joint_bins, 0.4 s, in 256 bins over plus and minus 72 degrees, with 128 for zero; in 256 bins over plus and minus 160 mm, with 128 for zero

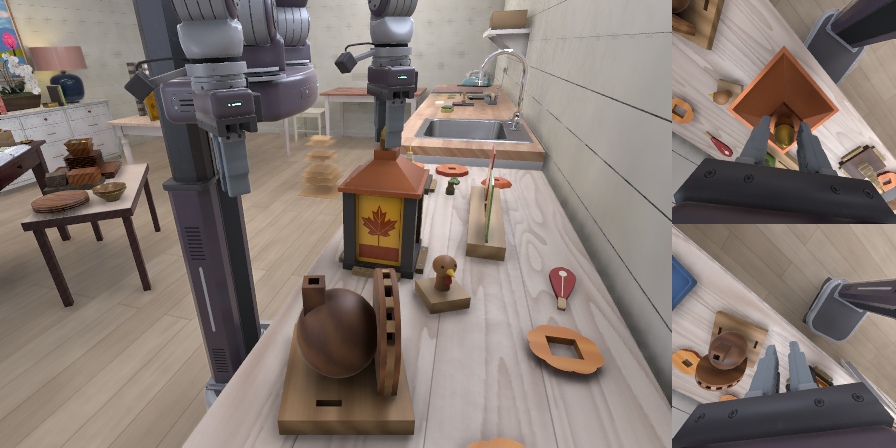R joints 82 14 25 131 3 11 -123, 96 -439 243, 1 0 -100, -61 80 -1, 18. L joints -58 40 21 73 0 47 79, 313 -215 254, 0 1 -100, -36 93 1, 38. Torso joints 820. Base. Camera 275 -907 406, -8 90 -43, 100 8 -3

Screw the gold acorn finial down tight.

128 128 128 128 128 128 128 48 128 128 128 128 128 128 212 103 128 128 128 128
